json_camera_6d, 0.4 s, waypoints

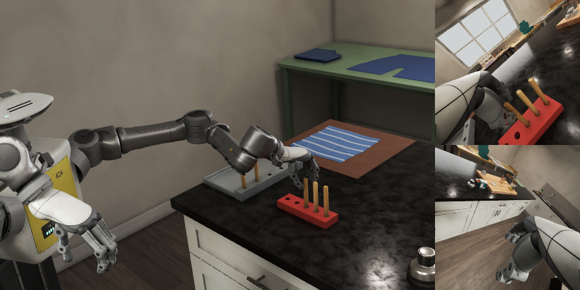R -241 209 949, 11 91 40, 93 5 -36, 71, tips 11 7 134, 25 95 136, 6 95 135, -11 96 131. L 275 114 1568, 30 83 47, -86 45 -25, 26, tips 15 -30 135, 25 -72 135, 7 -71 135, -11 -72 131. Base. Camera 1791, -11 -91 -40
{"right": {"position": [-0.241, 0.209, 0.949], "rotation": [0.351, -0.415, 0.839, 0.930, 0.051, -0.364], "gripper": 0.071, "thumb": [0.011, 0.007, 0.134], "index": [0.025, 0.095, 0.136], "middle": [0.006, 0.095, 0.135], "ring": [-0.011, 0.096, 0.131]}, "left": {"position": [0.275, 0.114, 1.568], "rotation": [0.415, 0.328, -0.848, -0.858, 0.452, -0.245], "gripper": 0.026, "thumb": [0.015, -0.030, 0.135], "index": [0.025, -0.072, 0.135], "middle": [0.007, -0.071, 0.135], "ring": [-0.011, -0.072, 0.131]}, "base": [0.000, 0.000, 0.000]}

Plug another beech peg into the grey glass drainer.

{"right": {"position": [-0.241, 0.210, 0.948], "rotation": [0.352, -0.415, 0.839, 0.930, 0.051, -0.365], "gripper": 0.071, "thumb": [0.012, 0.007, 0.134], "index": [0.025, 0.095, 0.136], "middle": [0.006, 0.095, 0.135], "ring": [-0.011, 0.095, 0.131]}, "left": {"position": [0.281, 0.171, 1.592], "rotation": [0.415, 0.323, -0.851, -0.852, 0.467, -0.238], "gripper": 0.023, "thumb": [0.015, -0.033, 0.135], "index": [0.025, -0.071, 0.135], "middle": [0.007, -0.069, 0.135], "ring": [-0.011, -0.070, 0.131]}, "base": [0.000, 0.000, 0.000]}
